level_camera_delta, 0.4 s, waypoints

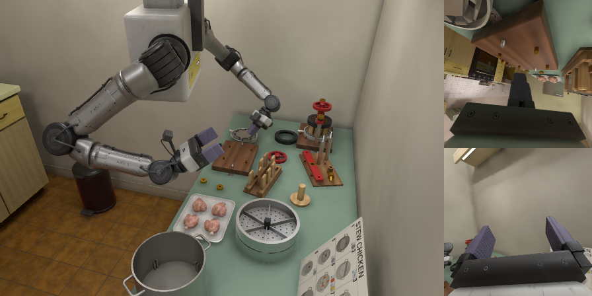R -21 500 812, 85 -49 19, 17 -9 -98, 94. L 143 823 1418, -60 71 -37, 55 3 -84, 0. Base. Camera 1757, 0 54 84, 100 0 0

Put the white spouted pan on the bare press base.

R500500500 L501521534498508500500 B500500500
